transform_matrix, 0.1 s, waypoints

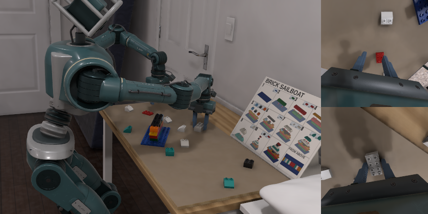R 546 18 29, 0 2 -100, 76 -65 -1, 39. L 400 225 83, 1 0 -100, -94 -35 -1, 46. Base. Camera -66 -1416 650, 27 91 -33, 96 -27 5
right matrix: 0.654 0.757 -0.002 0.546 0.757 -0.653 0.017 0.018 0.012 -0.013 -1.000 0.029; gripper: 0.039
left matrix: 0.347 -0.938 0.008 0.400 -0.938 -0.347 -0.004 0.225 0.007 -0.006 -1.000 0.083; gripper: 0.046
base: 0.000 0.000 0.000

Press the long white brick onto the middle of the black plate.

right matrix: 0.660 0.751 -0.001 0.546 0.751 -0.660 0.018 0.018 0.013 -0.012 -1.000 0.029; gripper: 0.021
base: 0.000 0.000 -0.001
